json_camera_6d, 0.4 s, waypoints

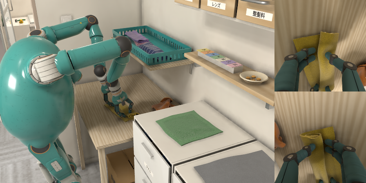R -63 123 1671, 32 78 55, -86 48 -17, 24, tips 0 -21 146, 12 20 147, -12 20 147. L -139 66 1796, 34 80 50, 86 -48 19, 25, tips 0 22 146, 12 -20 147, -12 -20 147. Base. Camera 868, -3 -90 -43
{"right": {"position": [-0.063, 0.123, 1.671], "rotation": [0.394, 0.416, -0.820, -0.862, 0.476, -0.173], "gripper": 0.024, "thumb": [0.000, -0.021, 0.146], "index": [0.012, 0.020, 0.147], "middle": [-0.012, 0.020, 0.147]}, "left": {"position": [-0.139, 0.066, 1.796], "rotation": [-0.384, -0.363, 0.849, 0.860, -0.475, 0.186], "gripper": 0.025, "thumb": [0.000, 0.022, 0.146], "index": [0.012, -0.020, 0.147], "middle": [-0.012, -0.020, 0.147]}, "base": [0.000, 0.000, 0.000]}

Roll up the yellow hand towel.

{"right": {"position": [-0.076, 0.125, 1.667], "rotation": [0.392, 0.414, -0.821, -0.881, 0.426, -0.206], "gripper": 0.026, "thumb": [0.000, -0.021, 0.146], "index": [0.012, 0.020, 0.147], "middle": [-0.012, 0.021, 0.147]}, "left": {"position": [-0.152, 0.068, 1.792], "rotation": [-0.386, -0.360, 0.849, 0.878, -0.427, 0.217], "gripper": 0.026, "thumb": [0.000, 0.022, 0.146], "index": [0.012, -0.020, 0.147], "middle": [-0.012, -0.021, 0.147]}, "base": [0.000, 0.000, 0.000]}
